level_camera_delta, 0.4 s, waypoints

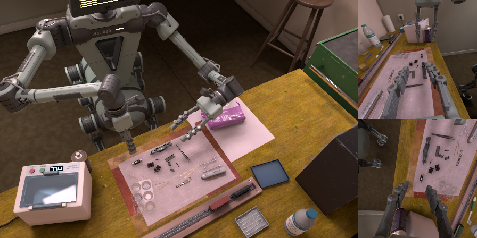R -110 817 485, 15 98 -11, 48 -17 -86, 50. L 64 823 545, -74 39 -55, -59 0 81, 47. Camera 916, 6 81 59, 100 -7 0

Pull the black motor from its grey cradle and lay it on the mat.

R487480515492500493499 L501481523500501500503
